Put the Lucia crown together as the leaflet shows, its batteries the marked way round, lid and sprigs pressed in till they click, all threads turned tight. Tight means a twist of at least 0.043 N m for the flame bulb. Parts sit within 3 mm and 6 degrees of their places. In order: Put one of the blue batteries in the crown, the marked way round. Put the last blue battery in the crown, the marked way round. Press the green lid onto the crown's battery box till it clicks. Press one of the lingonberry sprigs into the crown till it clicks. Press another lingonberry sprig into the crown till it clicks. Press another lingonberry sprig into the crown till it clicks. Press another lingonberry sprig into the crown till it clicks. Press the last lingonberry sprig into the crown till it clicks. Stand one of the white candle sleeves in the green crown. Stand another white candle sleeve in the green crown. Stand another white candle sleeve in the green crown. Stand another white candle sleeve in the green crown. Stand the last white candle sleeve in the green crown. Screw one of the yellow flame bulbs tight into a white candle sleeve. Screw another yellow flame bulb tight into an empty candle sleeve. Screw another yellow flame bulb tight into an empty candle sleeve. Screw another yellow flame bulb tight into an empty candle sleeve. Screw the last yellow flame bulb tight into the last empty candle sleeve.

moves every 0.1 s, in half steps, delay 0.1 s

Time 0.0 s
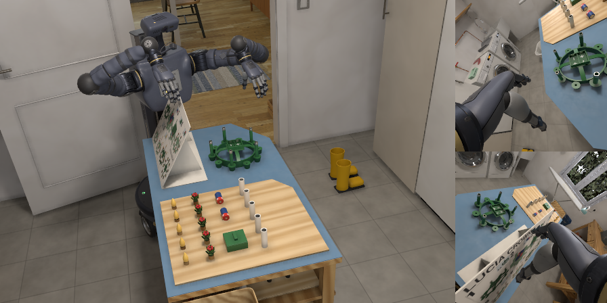C533 R426723712500600500556500417096t515488623i521606624m504606625r487607622l472604602e339707717 L513740740500600500444500583096t515512623i521394624m504394625r487393622l472396602e527730826

hold
R500496500 L500496500
R500488500e500488500 L500488500e500488500
R500478500e500476500 L500478500e500476500
R500468502e500466500 L500468502e500466502
R498458502e500460500 L498458502e500460500
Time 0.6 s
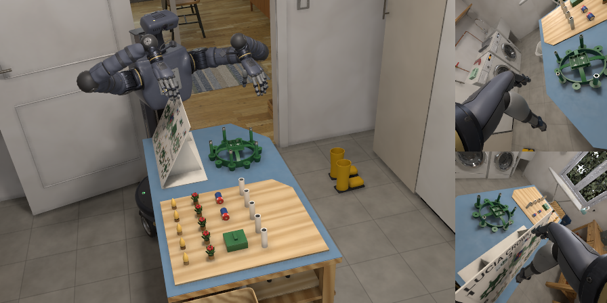C533 R426720712500600500556500417096t515488623i521606624m504606625r487607622l472604602e339704717 L513736740500600500444500583096t515512623i521394624m504394625r487393622l472396602e527727826

R500448500e502454502 L498448500e499454496
R500448500e502454502 L500448500e497454497
R500458500e500460500 L500458500e500458500
R500462500e500462500 L500462500e500460500
R500462500e500462500 L500464500e500462500
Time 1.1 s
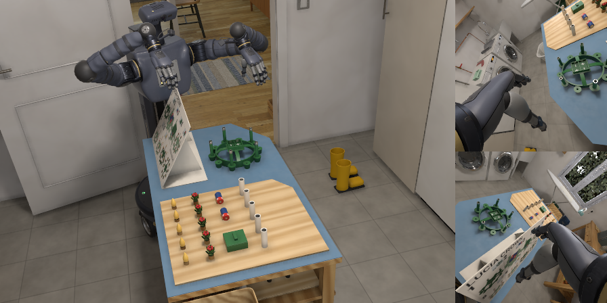C533 R426706712500600500556500417096t515488623i521606624m504606625r487607622l472604602e339690717 L513723740500600500444500583096t515512623i521394624m504394625r487393622l472396602e527713826

R500460500e500460500 L500460500e500462500
R500458500e500460500 L500458500e500460500
R500460500e500460500 L500460500e500460500
R498460500e500460500 L500460500e500460500
R498462500e498460500 L500460500e500460500
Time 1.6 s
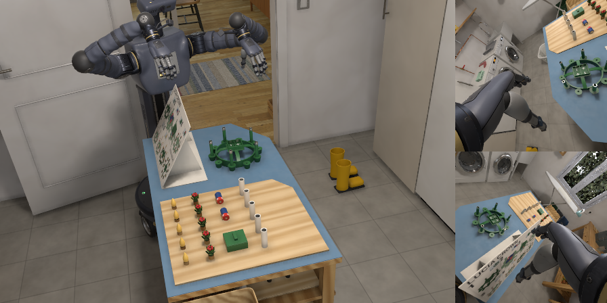C533 R426696712500600500556500417096t515488623i521606624m504606625r487607622l472604602e339681717 L513713740500600500444500583096t515512623i521394624m504394625r487393622l472396602e527705826

R500460500e500460500 L500460500e500460500
R500460500e502460500 L498460500e500460500
R500460502e500460500 L500460500e500460500
R500460500e500460500 L500460500e500462500
R500460500e500460500 L500460502e500462500
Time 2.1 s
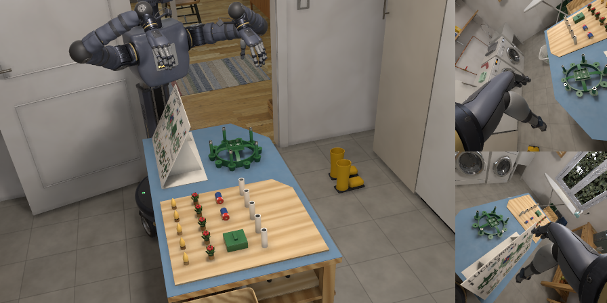C533 R426684712500600500556500417096t515488623i521606624m504606625r487607622l472604602e339668717 L513700740500600500444500583096t515512623i521394624m504394625r487393622l472396602e527692825

R500460500e500460500 L498462502e500460502
R500462500e500462500 L500462500e500460502
R500466500e500464498 L500464500e500464500
R500472500e497466497 L500472500e502468502
R500482500e498476498 L500484500e503478503
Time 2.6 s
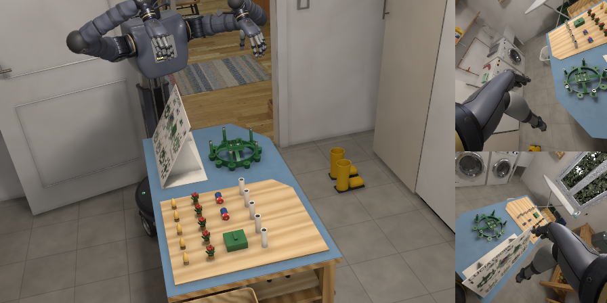C533 R426675712500600500556500417096t515488623i521606624m504606625r487607622l472604602e339660717 L513691740500600500444500583096t515512623i521394624m504394625r487393622l472396602e527683826

hold
hold
hold
hold
hold
hold
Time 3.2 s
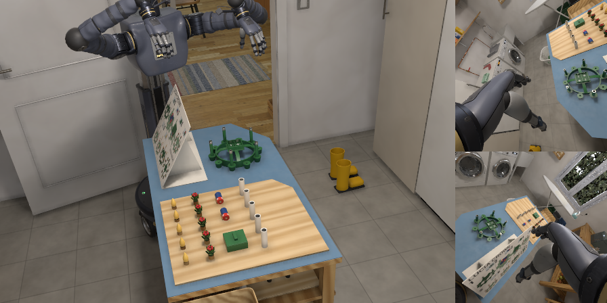C533 R426674712500600500556500417096t515488623i521606624m504606625r487607622l472604602e339657716 L513690740500600500444500583096t515512623i521394624m504394625r487393622l472396602e527680826

Lr500504501
Li501500500m501500500r500524499l501512505
Li502500500m502500500r501558481l504543504
Li502500500r502560455l507563481
Lr503539449l506551456
Ll503523456
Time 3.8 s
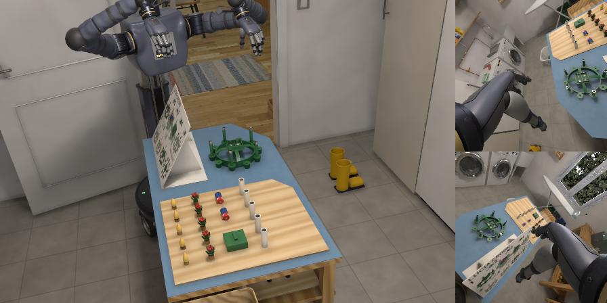C533 R426673712500600500556500417096t515488623i521606624m504606625r487607622l472604602e339657716 L513690740500600500444500583096t515512623i523395624m506394625r489456592l477451597e527680826

Li501500500r501501488
Ll500499494
Lr500499496l500499497 B500500501
B500500506
B500500514
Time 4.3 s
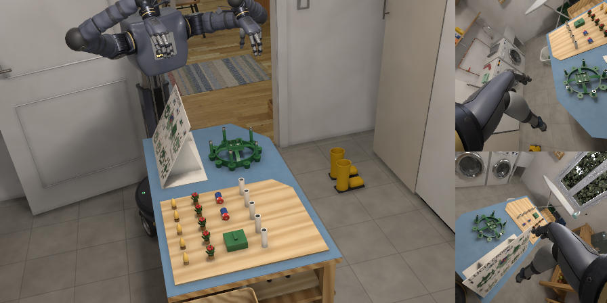C533 R426673712500600500556500417096t515488623i521606624m504606625r487607622l472604602e339657716 L513690740500600500444500583096t515512623i524395624m506394625r490460569l479461562e527680826

R500500502 B500500523
R503500503 L503500503 B500500532
B500500540
B500500548
B500500554
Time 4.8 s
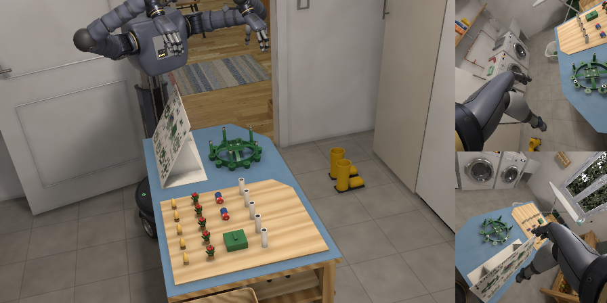C533 R440674716500600500565500424096t515488623i521606624m504606625r487607622l472604602e355657710 L523690754500600500435500576096t515512623i524395624m506394625r490459566l478461560e527680844

L500498502 B500500561
R502498502 B500500566
L501500504 B500500571
B500500575
L500500502 B500500579
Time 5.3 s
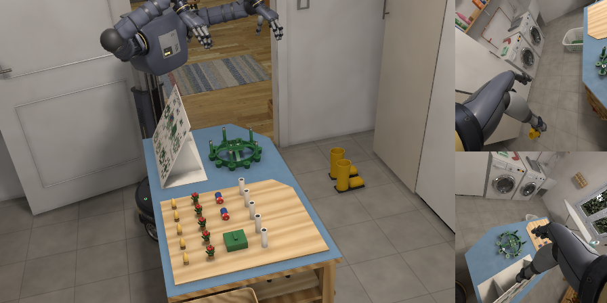C533 R467673731500600500581500442096t515488623i521606624m504606625r487607622l472604602e388657705 L539690789500600500419500558096t515512623i524395624m506394625r490459566l478461560e520681878

B500500581
B500500582
B500500582
B500500582
B500500580
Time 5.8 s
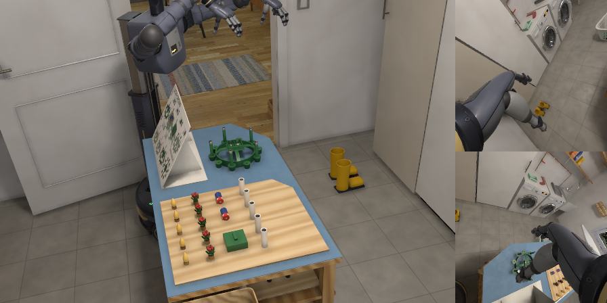C533 R493673756500600500594500467096t515488623i521606624m504606625r487607622l472604602e421657708 L546690831500600500406500533096t515512623i524395624m506394625r490459566l478461560e506681908

B500500577
R498500500 B500500574
B500500570
B500500564
B500500558
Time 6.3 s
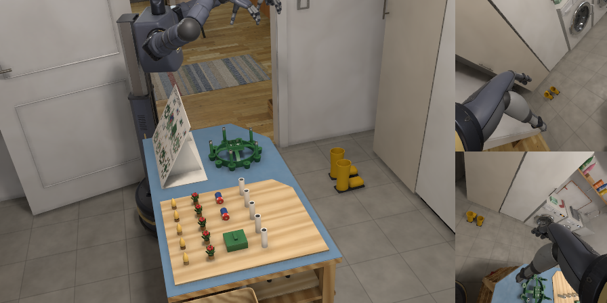C533 R513674791500600500600500497096t515488623i521606624m504606625r487607622l472604602e461657724 L540690878500600500400500503096t515512623i524395624m506394625r490459566l478461560e475681941

B500500551
B500500544
R499500496 B500500536
L501498496 B500500528
B500500519
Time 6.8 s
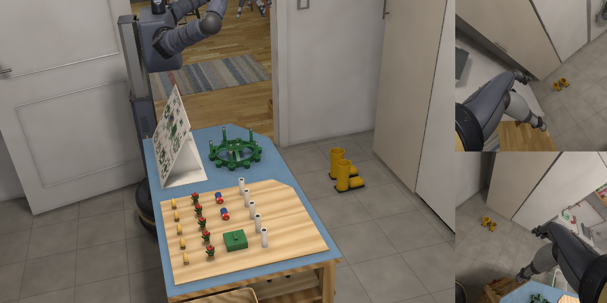C533 R518674810500600500599500513096t515488623i521606624m504606625r487607622l472604602e476657734 L531690901500600500401500487096t515512623i524395624m506394625r490459566l478461560e460681952

B500500511
R499500496 B502500504
L500500498 B509500500
B520500499
B532500499
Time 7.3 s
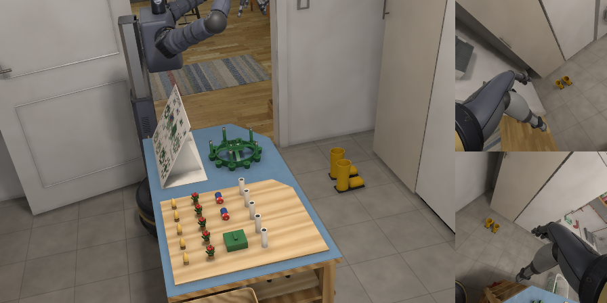C533 R520673815500600500599500517096t515488623i521606624m504606625r487607622l472604602e483657738 L530689906500600500401500483096t515512623i524395624m506394625r490459566l478461560e460680955

B542500499
B550500499
B556500500
B561500500
B563500500
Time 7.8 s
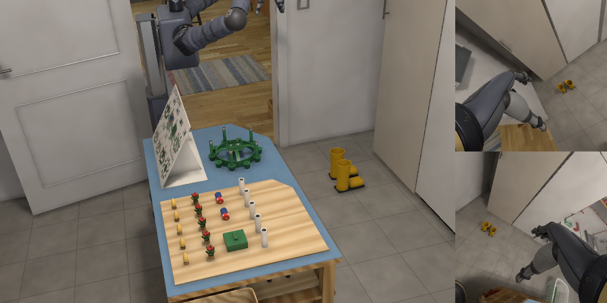C533 R547674819500600500599500517096t515488623i521606624m504606625r487607622l472604602e511657742 L556690911500600500401500483096t515512623i524395624m506394625r490459566l478461560e487680959

B563500499
B562500499
B558500500
B552500500
B544500500
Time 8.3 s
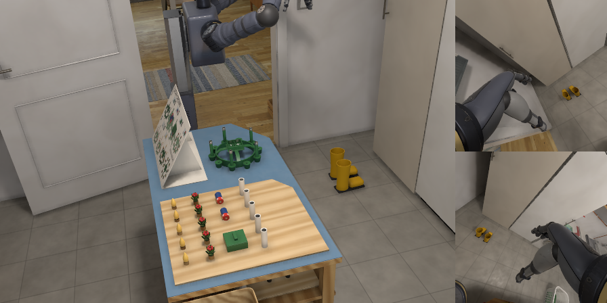C533 R577674824500600500599500517096t515488623i521606624m504606625r487607622l472604602e537657747 L587690916500600500401500483096t515512623i524395624m506394625r490459566l478461560e514680964

B535500500
B524500500
B513500500
B506500497
B508500489
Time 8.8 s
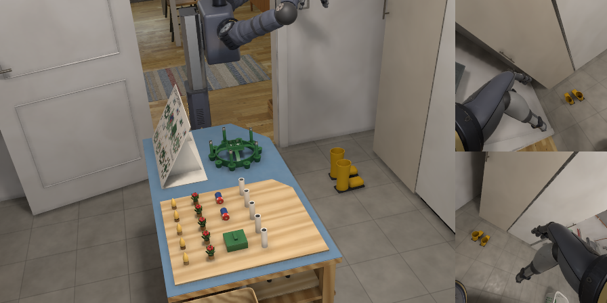C533 R594674827500600500599500517096t515488623i521606624m504606625r487607622l472604602e553657750 L604691919499600500401499483096t515512623i524395624m506394625r490459566l478461560e530680966

B515500478
L507502496 B524499466
R514506497 B533499456
L513506495 B540498447
R505502495 B546497439
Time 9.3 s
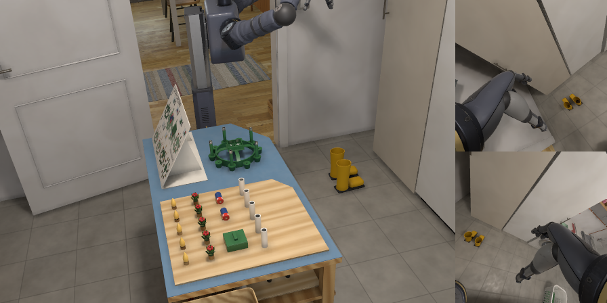C533 R602673814500600500600500505096t515488623i521606624m504606625r487607622l472604602e554657740 L623690904500600500400500495096t515512623i524395624m506394625r490459566l478461560e561680958

L499500496 B551497432
B555496429
L501500496 B557496424
B558496423
B558496424
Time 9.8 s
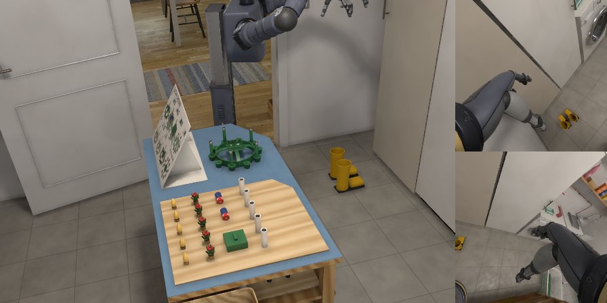C533 R616673784500600500598500481096t515488623i521606624m504606625r487607622l472604602e551657725 L657690866500600500402500519096t515512623i524395624m506394625r490459566l478461560e607680936

B556496425
B553496429
B549496435
B544497443
B538498452
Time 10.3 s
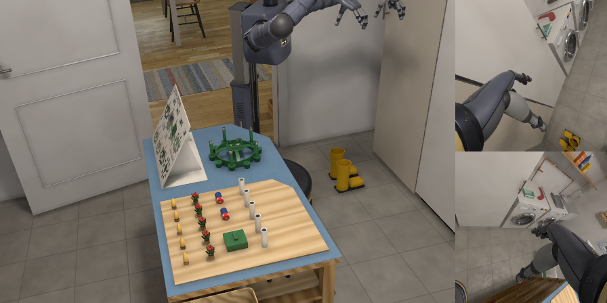C533 R622674743500600500588500453096t515488623i521606624m504606625r487607622l472604602e543657705 L687690808500600500412500547096t515512623i524395624m506394625r490459566l478461560e662680888

L497498505 B531498461
B523499470
L495496507 B514499482
hold
R498496509 B503499496
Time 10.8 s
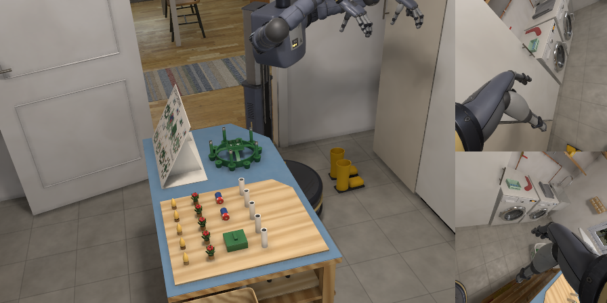C533 R622674726500600500582500443096t515488623i521606624m504606625r487607622l472604602e539657700 L694690784500600500418499557096t515512623i524395624m506394625r490459566l478461560e675680870

B508499492
B514499487
B520499485
B525499483
L503502497 B531499480
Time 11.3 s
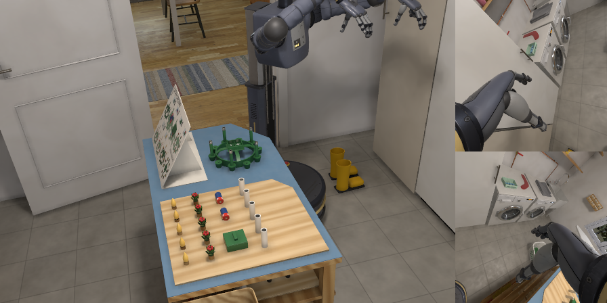C533 R623673720500600500579500439096t515488623i521606624m504606625r487607622l472604602e539657696 L697690774500600500421500561096t515512623i524395624m506394625r490459566l478461560e684680858

L500500502 B536499476
B541498472
R501502496 B546498468
B551498465
B554498462
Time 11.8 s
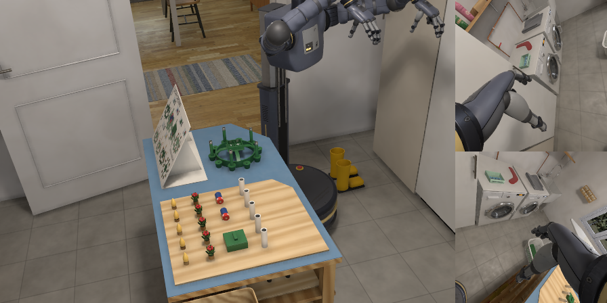C533 R627673698500600500572500430096t515488623i521606624m504606625r487607622l472604602e541657683 L706690744500600500428500570096t515512623i524395624m506394625r490459566l478461560e705680827

B558498459
B561498456
L500500498 B564497453
L499500496 B566497451
B568497450
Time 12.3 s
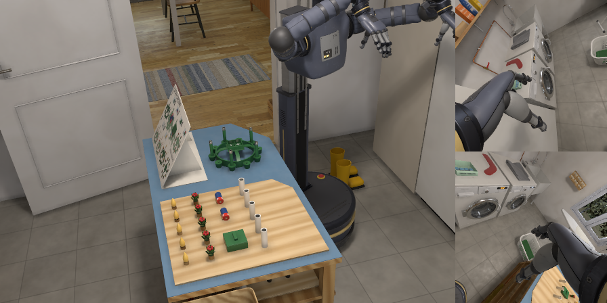C533 R628673665500600500559500419096t515488623i521606624m504606625r487607622l472604602e541657664 L715690696500600500441500581096t515512623i524395624m506394625r490459566l478461560e728680777

B569497449
B571497447
B571497447
L498500498 B571496446
R496500499 B570496446
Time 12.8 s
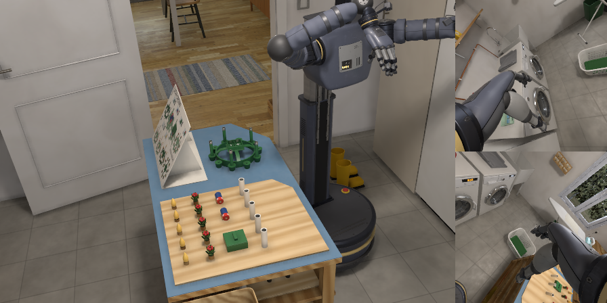C533 R623674627500600500541500409096t515488623i521606624m504606625r487607622l472604602e537657644 L713690640500600500459500591096t515512623i524395624m506394625r490459566l478461560e742680716

B570496448
B568497450
B566497452
B564497453
B561497454
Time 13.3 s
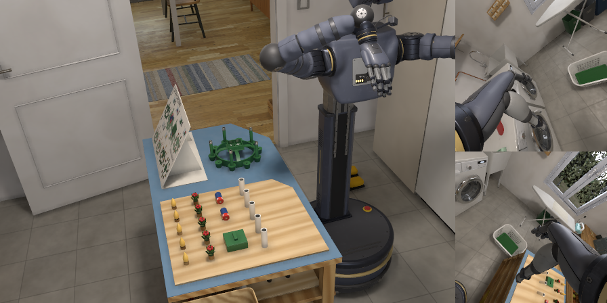C533 R609674591500600500522500402096t515488623i521606624m504606625r487607622l472604602e528657625 L701690586500600500478500598096t515512623i524395624m506394625r490459566l478461560e744680656

B558497457
R498500502 B554498461
B550498464
B545498467
B541499471
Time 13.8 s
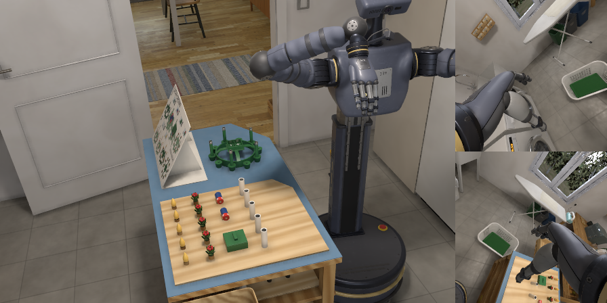C533 R594674567500600500508500400096t515488623i521606624m504606625r487607622l472604602e521657615 L684690548500600500492500600096t515512623i524395624m506394625r490459566l478461560e739680617

B536499476
L501498504 B531499478
R501498504 B525499482
L503498505 B520500488
B514500492
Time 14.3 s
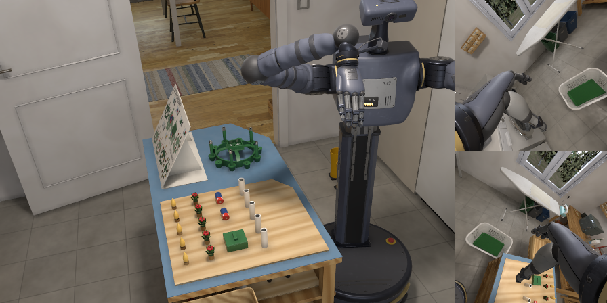C533 R582674551500600500497500400096t515488623i521606624m504606625r487607622l472604602e514657606 L669690523500600500503500600096t515512623i524395624m506394625r490459566l478461560e731680584

B508500494
R503498503 B503500495
B500500494
B499500489
B499500482
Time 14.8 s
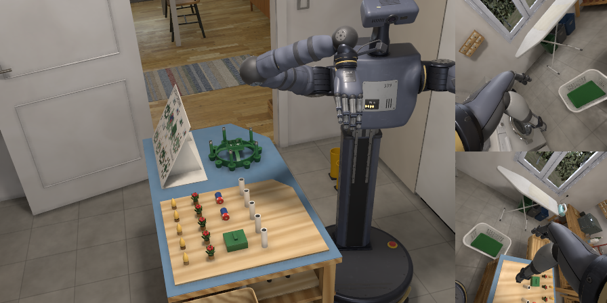C533 R581674549500600500496500400096t515488623i521606624m504606625r487607622l472604602e513657604 L668690520500600500504500600096t515512623i524395624m506394625r490459566l478461560e730681581

B500500476
L496500499 B500500472
B500500467
B500500462
R498498502 B500500457
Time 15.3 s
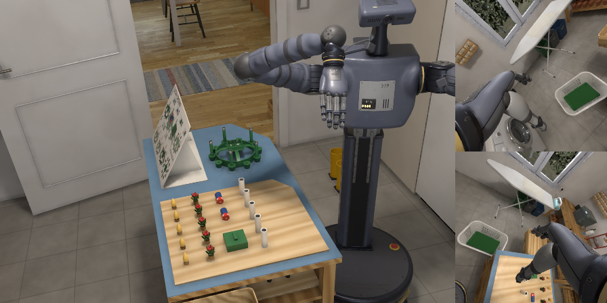C533 R568674555500600500485500401096t515488623i521606624m504606625r487607622l472604602e507657619 L652690517500600500515500599096t515512623i524395624m506394625r490459566l478461560e719680569

L498498500 B500500452
B500500447
B500500443
R498500502 B500500439
B500500435
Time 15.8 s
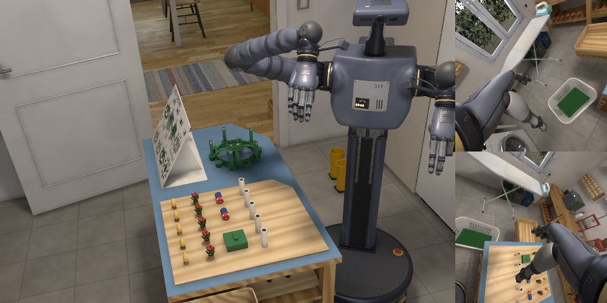C533 R550673567500600500468500405096t515488623i521606624m504606625r487607622l472604602e500657638 L625690515500600500532500595096t515512623i524395624m506394625r490459566l478461560e702680556

L498500502 B499500431
B499500428
B500500424
B500500422
R498500500 B500500420
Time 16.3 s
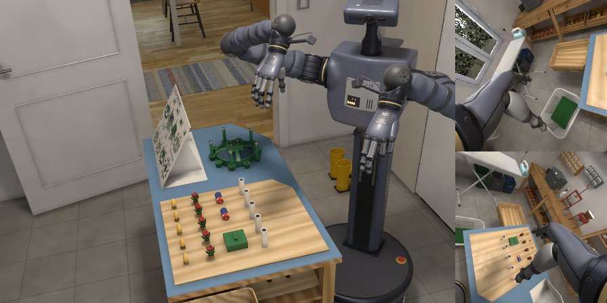C533 R524673594500600500442500419096t515488623i521606624m504606625r487607622l472604602e498657681 L581690522500600500558500581096t515512623i524395624m506394625r490459566l478461560e662680538

B500500418
B500499416
B499499415
B499499415
B500499414
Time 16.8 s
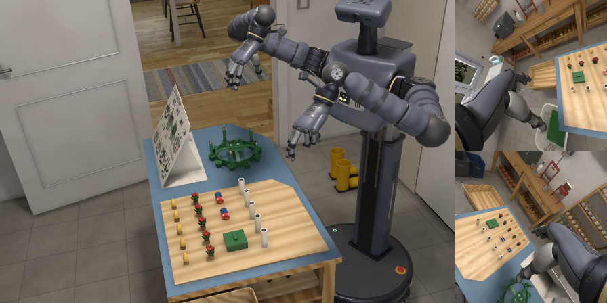C533 R505674630500600500420500440096t515488623i521606624m504606625r487607622l472604602e508657721 L537690544500600500580500559096t515512623i524395624m506394625r490459566l478461560e620680534

B500499414
B499499415
B499499416
L502498502 B500499417
B500499418
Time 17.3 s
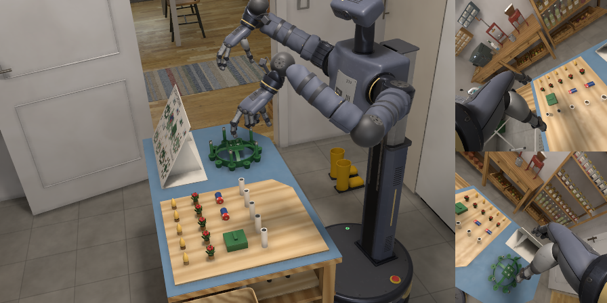C533 R500674671500600500405500469096t515488623i521606624m504606625r487607622l472604602e531657756 L503690579500600500595500531096t515512623i524395624m506394625r490459566l478461560e578680543

B499499421
B499499424
B499499426
B500499429
B500499433
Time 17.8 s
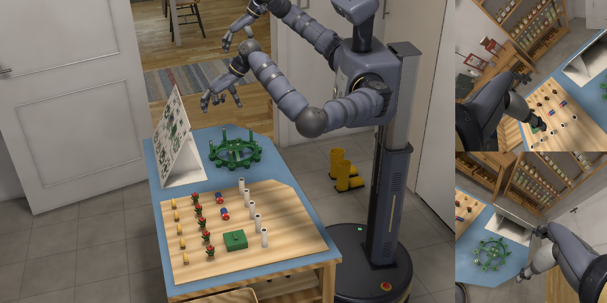C533 R506673707500600500400500498096t515488623i521606624m504606625r487607622l472604602e560657779 L482690619500600500600500502096t515512623i524395624m506394625r490459566l478461560e544680562

B499499438
R500500498 L500500498 B499499442
B499499445
B499499450
L502500498 B499499455
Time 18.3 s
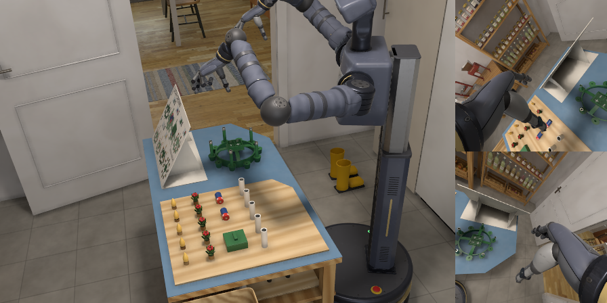C533 R517673731500600500402500519096t515488623i521606624m504606625r487607622l472604602e581657790 L475690649500600500598500481096t515512623i524395624m506394625r490459566l478461560e526680579

R500500498 B500499460
B500499466
B499499472
B499499477
B499499482
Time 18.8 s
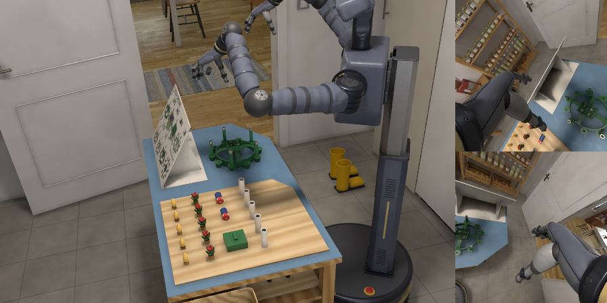C533 R527674747500600500406500533096t515488623i521606624m504606625r487607622l472604602e601657795 L474690673500600500594500467096t515512623i524395624m506394625r490459566l478461560e514680596

R500500498 L499500496 B500499488
L499500496 B500499494
R498500498
hold
hold
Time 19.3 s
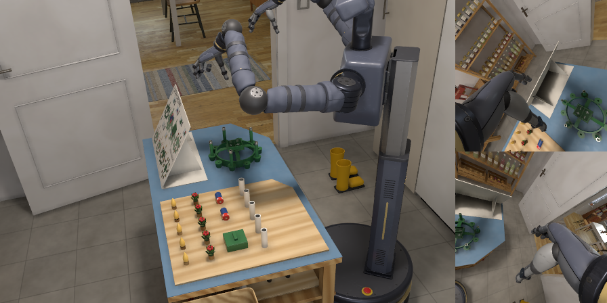C533 R530674750500600500407500536096t515488623i521606624m504606625r487607622l472604602e604657796 L474690677500600500593500464096t515512623i524395624m506394625r490459566l478461560e512681598

hold
hold
hold
hold
L498498498t500499500i500501500m500501500 B500500500
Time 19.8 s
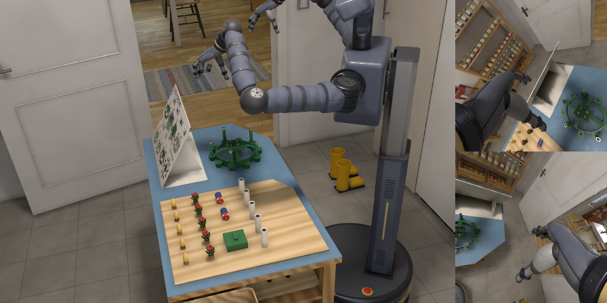C533 R530674750500600500407500536096t515488623i521606624m504606625r487607622l472604602e604657796 L475690677500600500593500464096t515512623i524395624m506394625r490459566l478461560e512681598

L490486494500504500500t500491501i500512501m500509500
L481472488500508500500t500489501i500515501m500512500
L460468474500512502500t500485501i500514500m500512500
L440472460500518502500t500488500i500510500m500512500
L425482436500528500500t500490500i500505500m500511500
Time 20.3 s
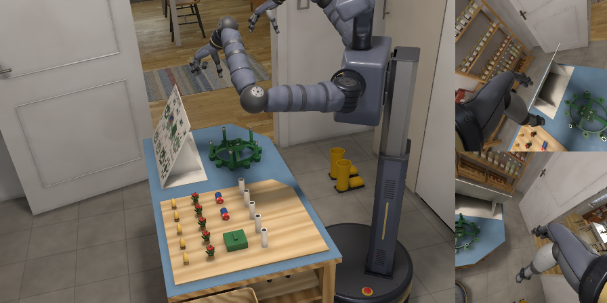C533 R530673750500600500407500536096t515488623i521606624m504606625r487607622l472604602e604657796 L470685674500600500591500459079t515501624i524409625m506405625r490459566l478461560e512679598

L417492420500536500500i500504500m500505500
L424506402500544500500i500501500m501500500
L441522390500548500500t500493500i500504500m500501500r500500499l501500499
L469542384500550502500t500499500i500501500m500502500r500501500
L498560386500552502500e527538435
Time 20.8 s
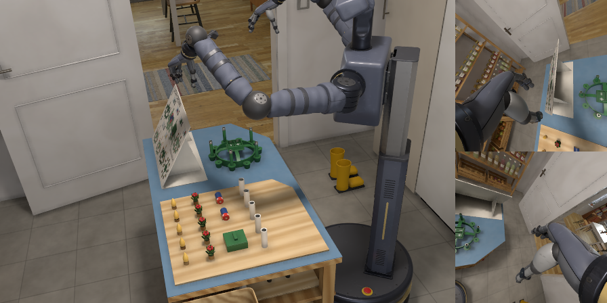C533 R530674750500600500407500536096t515488623i521606624m504606625r487607622l472604602e604657796 L450685651501600500571499430061t515490624i524416625m506413625r490459566l479461560e514682590

L523576397500550502500t500503500i500499500r500500501e535544427
L542586411500548500500e543546425
L553594425500544500500l500500501
L558600438500538500500
L559608450498528498500
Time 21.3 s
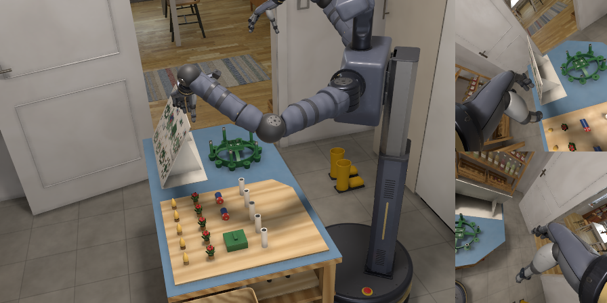C533 R530673750500600500407500536096t515488623i521606624m504606625r487607622l472604602e604657796 L456706624499600501533501406060t515490624i524416625m506415625r490460566l479461559e525694571

L556614457498518498500
L552618464
L545620472502502500500
L539624479
L530624485
